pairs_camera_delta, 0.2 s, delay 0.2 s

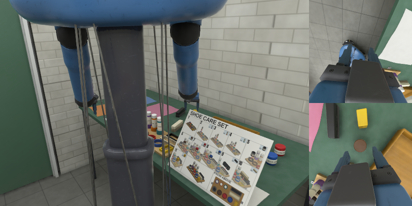R 260 37 1589, 9 79 60, 98 4 -21, 71. L -423 71 1503, 3 94 33, 79 -23 57, 51. Base. Camera 680, -3 -94 -33

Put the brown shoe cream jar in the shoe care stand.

R: position x=+0 y=+10 z=+3 | L: position x=+0 y=+9 z=+3 | base forward=+0 left=+0 turn_left=+0.0
